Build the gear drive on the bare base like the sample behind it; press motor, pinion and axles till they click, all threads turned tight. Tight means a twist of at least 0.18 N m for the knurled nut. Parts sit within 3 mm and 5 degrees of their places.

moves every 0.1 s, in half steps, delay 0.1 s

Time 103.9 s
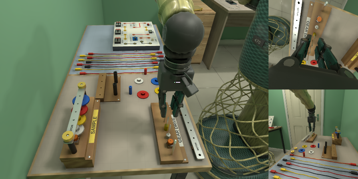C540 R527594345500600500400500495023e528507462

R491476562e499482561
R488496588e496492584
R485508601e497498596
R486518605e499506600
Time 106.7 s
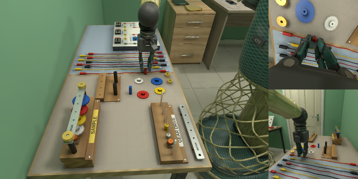C540 R515616429500600500400500495023e538517540

hold
R501500498500500500477
hold
hold
hold
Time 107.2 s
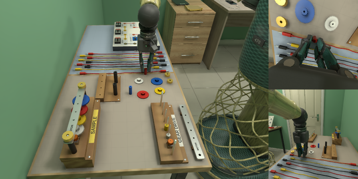C540 R515616429500600500400500495012e538517540

R500498500
hold
hold
hold
R501490493e498502499
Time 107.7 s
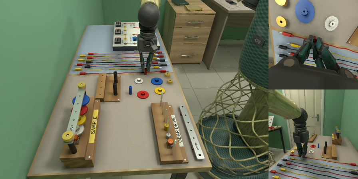C540 R515616429500600500400500495012e538517540

R503476484
R506464461
R511456436e482474449
R513454418e478472433
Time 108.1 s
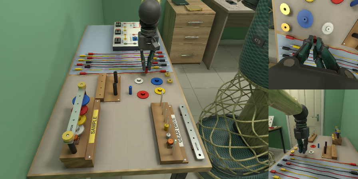C540 R516608421500600500400500495012e536514534

R514454410e477474424
R514458410e478476423
R515458409e481476420
R516462407e483478419
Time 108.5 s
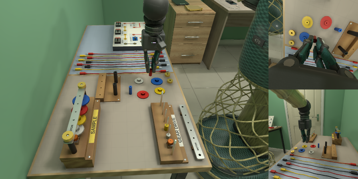C540 R519599401500600501400500495012e531508516

R515464406e486480416
R515466406e489482416
R515468406e490484414
R514472403e492488411
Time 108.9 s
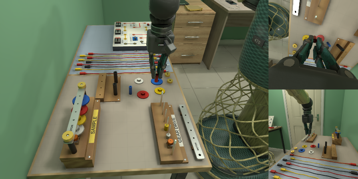C540 R522591380500600501400500495012e529503497

R516478405e495490411
R515486406e497496412
R514492410e499500416
R513508428e500506430
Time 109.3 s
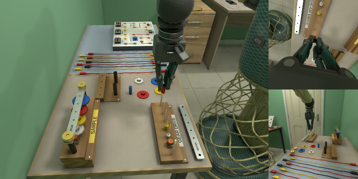C540 R526588360500600501400500495012e528502477

R510520446e499512448
R504522473
R500518490
R501512498
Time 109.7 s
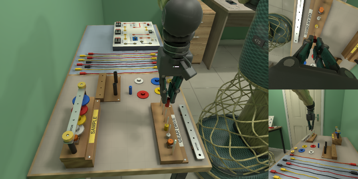C540 R527592352500600500400500495012e528505469

R500506500
R500502500
hold
hold
R500504500
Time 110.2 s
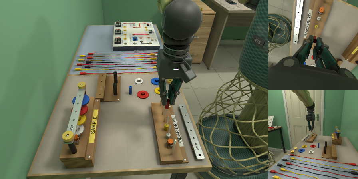C540 R527593352500600500400500495012e528505469

R500508500
R500508500
R500506500
R500506500
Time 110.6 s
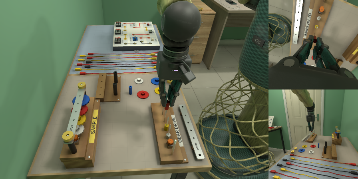C540 R527595352500600500400500495012e527505468

R500506500
hold
hold
hold
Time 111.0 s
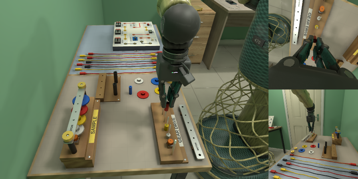C540 R527596352500600500400500495012e527506468

R501512498
R501526498e493520499
R500536500
R499540502498500499500
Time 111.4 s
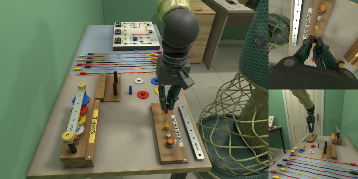C540 R527600352500600500400500495012e526509468

R500540500
R501538498
R501532498e495518493
R502524501e495518496
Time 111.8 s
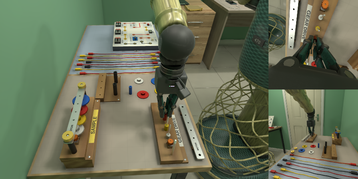C540 R527609352500600500400500495012e525513467

R500514500
R500504500500500500511
hold
hold
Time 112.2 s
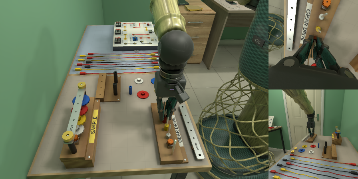C540 R527611352500600500400500495023e525514466

R500500500
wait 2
R500486500
R500468500
R500444500e506474508
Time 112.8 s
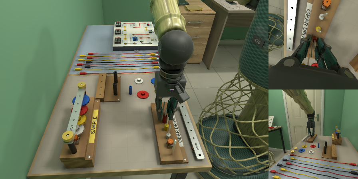C540 R527608352500600500400500495023e525512467

R502426501e509468515
R493426512e509466523
R483438525500500500503e507472532
R465460549e502486551
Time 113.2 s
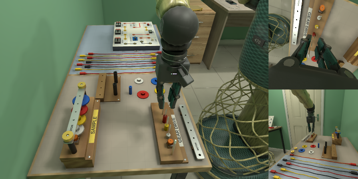C540 R526594354500600500400500495023e527505472

R450480570e500496570
R444502581e498506576
R443516583e498514576
R444526581e499520571
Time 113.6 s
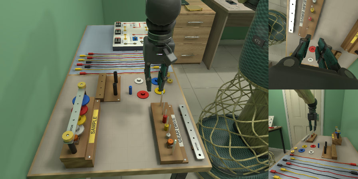C540 R515591369500600499400500495026e527506489

R444534578e500524567
R446540575e499526558
R451544569e498528553
R463546552e498526537
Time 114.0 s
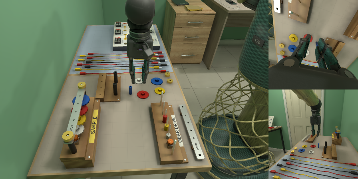C540 R503599386500600499400500495026e527512502

R474544535e498524524
R485532521e498516512
R494522511e497512503
R499512502
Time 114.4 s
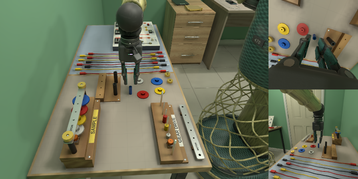C540 R498607394500600500400500495026e526516506

R501506498
hold
R501500498
hold
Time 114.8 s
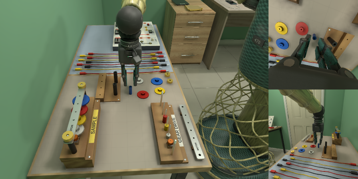C540 R498608394500600500400500495026e526516506

hold
R501510498
R501520498
R500522500
R500518500
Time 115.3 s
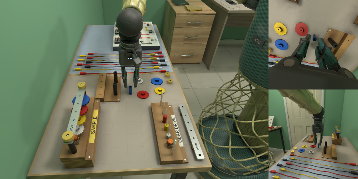C540 R498611393500600500400500495026e526518505

R502510501
R502504501
hold
R500500500500500500474
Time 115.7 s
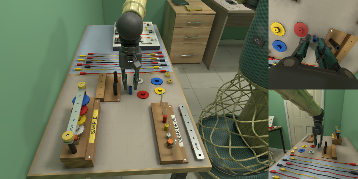C540 R498613394500600500400500495026e525518505

hold
hold
hold
hold
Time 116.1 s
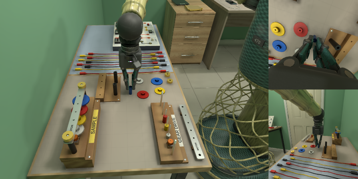C540 R498613394500600500400500495011e525518505

hold
R504488495e500500500
R509476489e501492496
R523462475e503478484
R537452458e503470468
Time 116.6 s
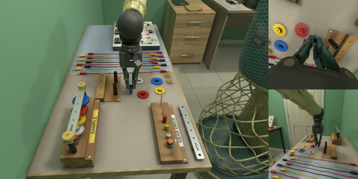C540 R499610392500600500400500495011e526516504

R548448444e501470457
R555452436e501474449
R556454435e502472447
R556456435e503474443
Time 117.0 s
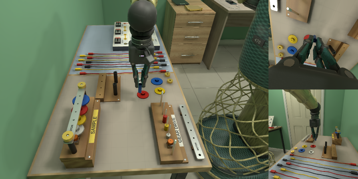C540 R510599379500600500400500495011e526509494

R556462435e504474444
R553466438e504480444
R545474449
R536484459
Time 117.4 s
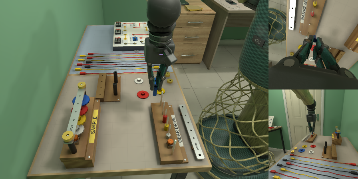C540 R522591366500600500400500495011e527504482

R524494473
R513500485
R506504492
hold
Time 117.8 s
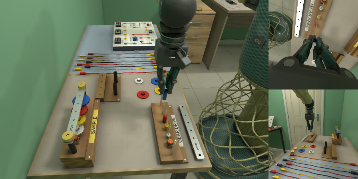C540 R526590360500600500400500495011e528503478

R500502500
hold
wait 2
R500504500
R502508501
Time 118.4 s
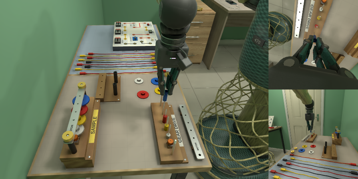C540 R526590360500600500400500495011e528503478

R502510501
R500508500e496510499
R501506498
R500506500
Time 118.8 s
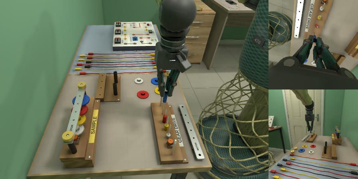C540 R526592360500600500400500495011e527504478

hold
hold
hold
R501512498
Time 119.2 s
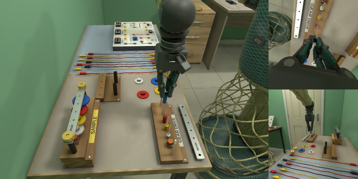C540 R526593361500600500400500495011e527505478

R500524497
R498534499
R500538500e494522492
R500542500e492526494
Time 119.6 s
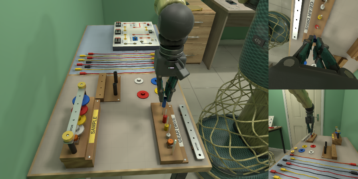C540 R526600360500600500400500495011e526508476

R500540500e494522492
R500532500e495516493
R500522500e497512495
R500512500e497510497
